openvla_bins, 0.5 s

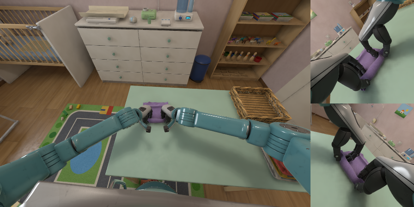R 52 84 666, -11 57 82, -37 -79 49, 13, tips 15 30 124, 21 56 126, 4 60 126. L -39 87 664, 11 57 82, -34 79 -51, 16, tips 16 -30 124, 21 -63 125, 4 -59 126. Base. Camera 1375, 0 -61 -79

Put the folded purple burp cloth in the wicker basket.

127 126 130 130 126 129 0 128 129 128 128 124 127 128 122 127 129 126 129 131 129 127 0 128 123 128 128 132 128 128 132 128 128 128 128
